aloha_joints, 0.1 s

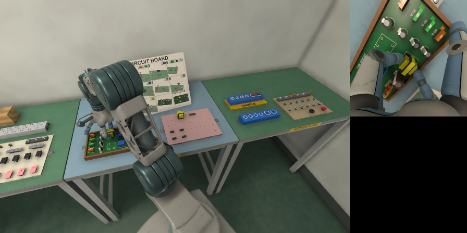R joints -4 -2 21 105 -1 54 37, 608 56 809, 1 1 -100, 87 -50 1, 35, tips 0 -27 157, 107 0 151, 0 27 158, -107 0 151. Torso joints 462. Base. Head -37 45. Camera 5 115 1436, 56 -42 -71, -60 -80 0
[-0.074, -0.031, 0.360, 1.825, -0.016, 0.940, 0.641, 0.22, 0.000, -0.027, 0.157, 0.107, 0.000, 0.151, 0.000, 0.027, 0.158, -0.107, 0.000, 0.151, 0.462, 0.000, 0.000, 0.000, -0.644, 0.793]

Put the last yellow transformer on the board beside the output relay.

[-0.074, -0.031, 0.360, 1.826, -0.016, 0.940, 0.641, 0.23, 0.000, -0.027, 0.157, 0.118, 0.000, 0.144, 0.000, 0.028, 0.158, -0.118, 0.000, 0.143, 0.462, 0.000, 0.000, 0.000, -0.642, 0.793]
